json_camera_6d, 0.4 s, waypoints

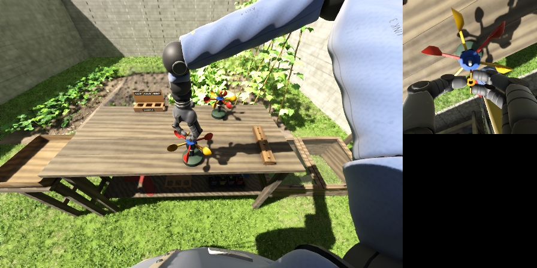R -68 13 663, 3 72 69, 87 32 -37, 6, tips 0 -16 158, 15 12 159, -15 13 160. Base. Camera 1508, 0 -72 -70
{"arm": {"position": [-0.068, 0.013, 0.663], "rotation": [0.484, -0.613, 0.625, 0.874, 0.316, -0.368], "gripper": 0.006, "thumb": [0.000, -0.016, 0.158], "index": [0.015, 0.012, 0.159], "middle": [-0.015, 0.013, 0.160]}, "base": [0.000, 0.000, 0.000]}

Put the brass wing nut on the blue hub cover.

{"arm": {"position": [-0.056, -0.002, 0.685], "rotation": [0.484, -0.612, 0.625, 0.875, 0.316, -0.368], "gripper": 0.000, "thumb": [0.000, -0.012, 0.155], "index": [0.015, 0.008, 0.157], "middle": [-0.015, 0.008, 0.157]}, "base": [0.000, 0.000, 0.000]}
